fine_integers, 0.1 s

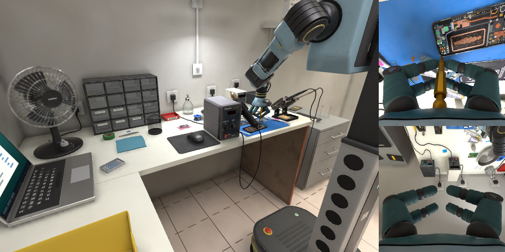R 470 -223 1169, 57 0 -82, 0 100 0, 13, tips 19 -15 109, 19 15 109, -19 15 109, -19 -14 109. L 457 -40 789, 0 0 -100, 15 99 0, 8, tips 19 12 109, 19 -13 109, -19 -8 108, -19 8 108. Base. Camera -353 844 1214, 82 -41 -39, -46 -89 -2
47001,-22292,116898,-15,25314,18,1315,1859,-1466,10946,1857,1470,10920,-1857,1466,10918,-1857,-1433,10894,45656,-3953,78900,-2432,-31314,-52,836,1857,1163,10924,1857,-1293,10947,-1857,-757,10797,-1857,776,10794,0,0,0

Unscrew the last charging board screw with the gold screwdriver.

47053,-22283,116869,-20,25320,10,1311,1858,-1452,10953,1857,1516,10970,-1857,1453,10869,-1857,-1491,10956,45316,-4595,78729,-8625,-30194,-64,1512,1857,1543,10846,1857,-1527,10934,-1857,-996,10772,-1857,1015,10768,9,1,-1
